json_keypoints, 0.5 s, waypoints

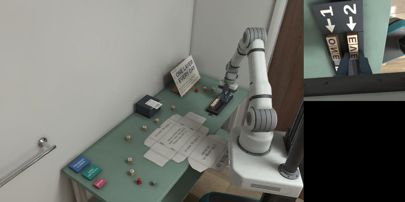R 182 -485 36, 7 14 -99, -91 42 0, 19. Base. Camera 365 1089 1123, 15 -79 -59, -98 -19 1
{"arm": {"points": [174.4, -502.2, 154.3, 200.2, -493.6, 35.8, 164.7, -477.0, 35.7]}, "base": [0.0, 0.0, 0.000]}

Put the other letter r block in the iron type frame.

{"arm": {"points": [177.2, -501.4, 172.9, 208.3, -495.2, 54.4, 162.3, -473.7, 54.3]}, "base": [-0.1, 0.0, 0.000]}
